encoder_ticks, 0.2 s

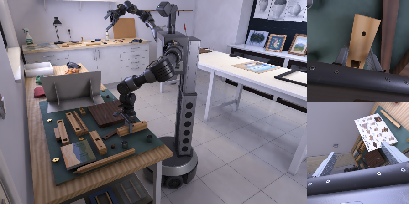R joints 148 61 -114 108 -44 24 -1, 550 -282 592, 60 62 -50, -1 -63 -78, 110. L joints 91 73 -121 105 -61 -7 -37, 389 521 49, 0 0 -100, 40 -92 0, 40. Torso joints 795. Base. Camera 372 1572 736, -11 -89 -43, -99 12 1
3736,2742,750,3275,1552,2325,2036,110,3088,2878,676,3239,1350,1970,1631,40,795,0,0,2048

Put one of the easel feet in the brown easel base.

3736,2743,750,3276,1552,2325,2035,110,3125,2895,694,3263,1297,1983,1643,0,795,0,0,2048
